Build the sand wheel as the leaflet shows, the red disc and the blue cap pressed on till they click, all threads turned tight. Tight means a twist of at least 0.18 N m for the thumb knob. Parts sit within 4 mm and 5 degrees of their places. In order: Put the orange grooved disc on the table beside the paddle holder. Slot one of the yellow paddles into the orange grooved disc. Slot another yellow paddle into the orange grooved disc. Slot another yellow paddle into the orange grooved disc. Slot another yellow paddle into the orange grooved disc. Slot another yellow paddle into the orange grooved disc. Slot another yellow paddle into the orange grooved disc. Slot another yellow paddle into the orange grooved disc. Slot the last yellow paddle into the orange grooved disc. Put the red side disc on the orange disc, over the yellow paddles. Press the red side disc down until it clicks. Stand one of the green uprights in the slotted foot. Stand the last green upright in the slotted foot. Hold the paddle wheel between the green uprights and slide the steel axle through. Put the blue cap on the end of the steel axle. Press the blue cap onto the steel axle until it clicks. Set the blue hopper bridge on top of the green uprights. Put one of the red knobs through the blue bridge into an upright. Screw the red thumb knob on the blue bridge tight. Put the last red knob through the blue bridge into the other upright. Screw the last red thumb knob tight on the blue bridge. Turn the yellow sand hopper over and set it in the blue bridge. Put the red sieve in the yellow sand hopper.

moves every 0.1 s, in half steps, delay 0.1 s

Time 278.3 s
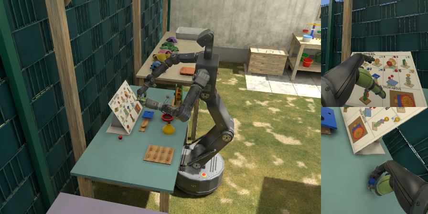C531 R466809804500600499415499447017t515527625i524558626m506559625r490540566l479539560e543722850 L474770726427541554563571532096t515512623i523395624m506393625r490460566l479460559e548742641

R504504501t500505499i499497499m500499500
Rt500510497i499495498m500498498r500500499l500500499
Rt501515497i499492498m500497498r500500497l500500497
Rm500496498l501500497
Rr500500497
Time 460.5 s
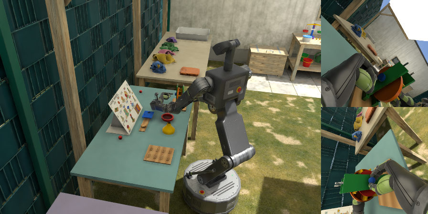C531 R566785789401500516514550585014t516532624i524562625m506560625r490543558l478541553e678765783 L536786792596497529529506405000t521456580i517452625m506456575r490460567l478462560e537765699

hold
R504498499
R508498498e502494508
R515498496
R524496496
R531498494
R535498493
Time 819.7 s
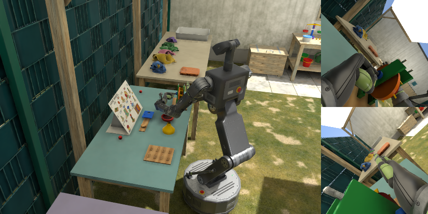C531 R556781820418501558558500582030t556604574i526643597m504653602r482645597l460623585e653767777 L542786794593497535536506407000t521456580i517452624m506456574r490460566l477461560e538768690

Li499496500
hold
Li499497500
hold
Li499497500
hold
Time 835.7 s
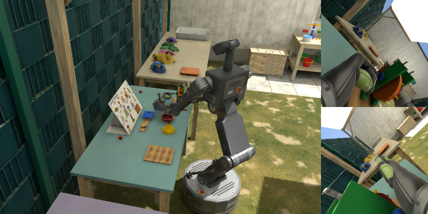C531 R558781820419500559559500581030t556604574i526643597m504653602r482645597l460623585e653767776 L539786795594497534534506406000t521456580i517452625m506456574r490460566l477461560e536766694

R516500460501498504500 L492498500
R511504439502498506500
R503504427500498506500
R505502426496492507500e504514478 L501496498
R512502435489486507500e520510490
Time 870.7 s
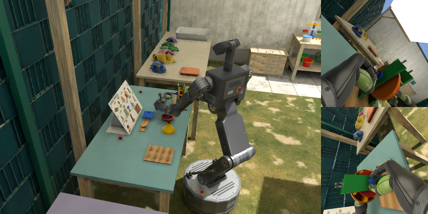C531 R568785793401497514510550586015t515530624i524560625m506559625r490542557l478541552e683765781 L541786795594496534534506406000t521456580i517453624m506456574r490460566l477461560e537767693

Rt500503500i500499500m500499500
Rt500499500i500501500m500501500 Li500498501
Rt500497500i500503500m500503500
Rt500495500i500505500m500505500 L498498499i499497501
R504498499t500492500i500509500m500511500r500499502l500500502 L496498499
R514498496t500496500m500509500r500499504l501497503 L494498500500498500500i500499500
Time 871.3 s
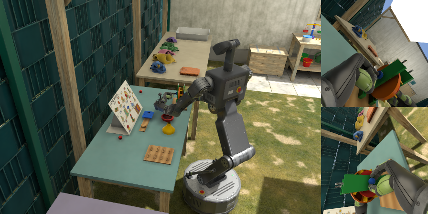C531 R568785793401497514510550586021t515527624i524563625m506562626r490542557l478541552e683765781 L541786794594496534534506406000t521456580i517453624m506456574r490460566l477461560e537767693

R524498496499498498500l501498504 L494498500
R531496494499496496500l500500502
R533496493498496494500r500500502l500500502 Li500498501
R521496494r500500502 L502496499i499498501
R508498498r500500502l501500502
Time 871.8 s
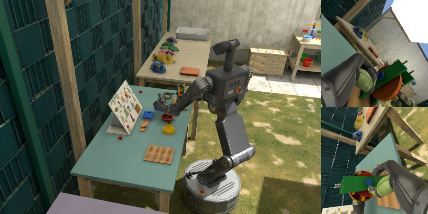C531 R574785792401500512510550586033t515523624i524570625m506571626r490541562l478540556e689762782 L540786795594496535535506406000t521456580i518454624m506456574r490460566l477461560e537767693

R501498498500498500500r500500502l501500502
Rr500500502
Rl500500502
R502498499r500499501l500500501 L499498498
Rr500499501 L487498499
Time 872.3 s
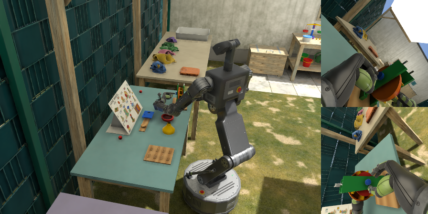C531 R575785792401500511509550586033t515523624i524570625m506571626r490541565l478539559e690762783 L540786795594496535535506406000t521456580i517452624m506456574r490460566l477461560e537767693

L473496501
Rr500500501 L468496502
L469498502
L484498500
L496498499
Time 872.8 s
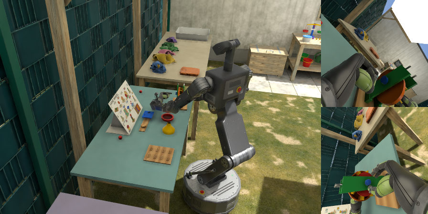C531 R575785792401500511509550586033t515523624i524570625m506571626r490540566l478539559e690762783 L532786796594496535535506407000t521456580i517452624m506456574r490460566l477461560e534763698

hold
hold
Li500499500
Lt507493502i498484504m500500505r500500501
Lt520479508i499451502m499489532r500500518l500501506
Lt529465506i502424487m497446551r497477546l497494528
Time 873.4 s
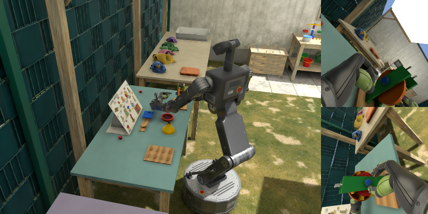C531 R575785792401500511509550586033t515523624i524570625m506571626r490540566l478539559e690762783 L532786796594496535535506406000t523455581i517449625m506457575r490460567l477461560e534762699

Lt528458498i506425471m498403529r494426547l488458544
Lt517459485i506449470m500403494r493399513l478424524
Li508479483r496420485l484427500
Lt498485488i506493493l495457484
Lt495495497i504497497m500495494r500490490l501485488
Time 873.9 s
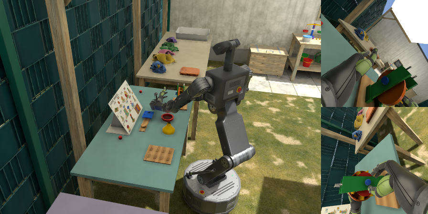C531 R575785792401500511509550586033t515523624i524570625m506571626r490540566l478539559e690762783 L532786796594496535535506406029t560400577i522360601m504352608r483366608l458394599e534762699

Rt501500500i499501500 Lt497499500i502497496m500498498r500496496l502493493
Rt515506500i500511501m500505501r500500501
Rt540526492i502535497m500526504r500500517l500499506 Lt500501501i501497496
Rt550546477i503559482m499550499r496526548l497508530 Lt501500500i500499499
Rt536560461i502556474m498570479r493578546l487542544
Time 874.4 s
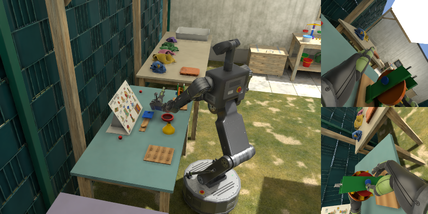C531 R575785792401500511509550586037t532529624i525584626m507579628r490539570l478539561e690762783 L532786796594496535535506406029t555396574i527357597m505347602r483355597l460377585e534762699

Rt502560455i501537476m498555474r493598516l481574526
Rt489539469i500515487l482571498 Lt499500500
Rt491517486i500506493m499510490l492542483 Lt500501500
Rt493506496r500510491l500513490 Lt499500500
R499498498500502500500t496502500i500502498r500507492l502507493 L504496499
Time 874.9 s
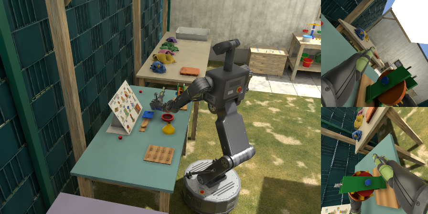C531 R575785792401500511509550586030t559602575i527642599m504652604r483638605l459616592e690762783 L532786796594496535535506406029t555396574i527356597m505347602r483355597l460377585e534762699

R496496499506506498500m500501499 L511496501
R488496503512512497500r500503497 L522494504498500501500
R479494506521522494500 L538490511496500501500
R471492508529530492500e429534475 L549488514496498501500
R465490507535534491500e415534469 L557486518496498501500t501500500
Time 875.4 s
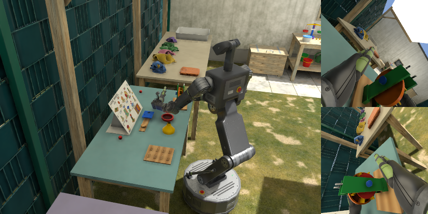C531 R572784793402501520519542589030t556604574i527644597m504654602r483645597l461622585e684766780 L537785797594497535535505406029t555396574i527356597m505347602r483355597l460377585e535764697

R463490508537538490500e407530463 L561484519494498500500
R464492512535538491500 L558484524494498500500
R468492519533534491500 L553488527496496501500
R479492530525526493500 L541490537
R490494540515518494500 L528492549498498501500
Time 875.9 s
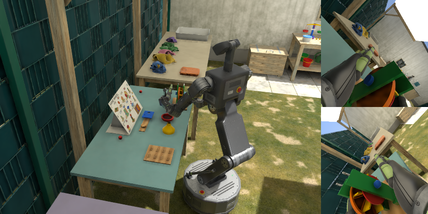C531 R563782798414498551551509586030t556604574i527644597m504654602r483645598l461622585e661772771 L552782804593499537537501407029t556396574i527356597m505347602r483355597l460377585e539768693

R501494551507510494500 L516494558498496501500
R508494560501506496500e500484525 L510496560
R510494561499504496500e503482528 L510498551e507474556
R507496558499504496500e502486524 L514496538501498502500e500478539
R503496549e498488517 L517498518e500490516
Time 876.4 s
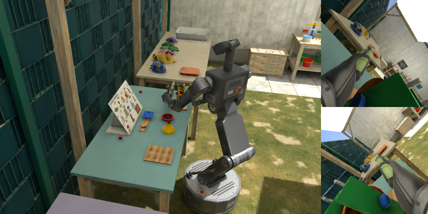C531 R562781813420498560560501580030t556604574i527644597m504654602r483645598l461622585e657769774 L556781818592499539539500408029t556396574i527356597m505347602r483355597l460377585e542764707

R495494535499502498500e492490510 L518496506500498500500e501498504
R489496520e485492504 L516498498e499500498
R484498509 L512498497e497500497
R486498502 Le499498498
R492498500
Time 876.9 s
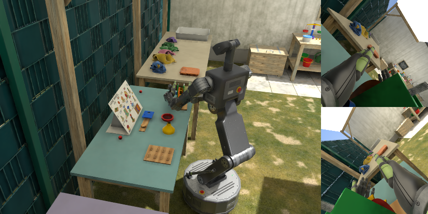C531 R560781822421500561561500579030t556604574i527644597m504654602r483645598l461622585e654767777 L560781821592500540540500408029t556396574i527356597m505347602r483355597l460377585e542763709

hold
L503498497
hold
hold
hold
